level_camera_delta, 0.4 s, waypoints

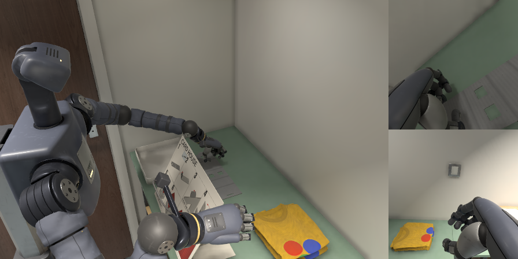R 49 579 546, 25 77 59, 95 -31 1, 26, tips 15 26 124, 21 67 126, 4 68 125, -12 68 122, -28 70 109. L 37 947 1266, 0 100 0, -94 0 -35, 21, tips 17 -22 106, 17 -72 107, 6 -44 74, -10 -40 66, -22 -39 60. Camera 993, -3 52 85, 100 6 0

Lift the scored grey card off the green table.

R500500500500500500499t500499500i500500500m500500500r500500500l500500500 L504542454500500500501t500501499i501500500m500500500r500500500l500500500
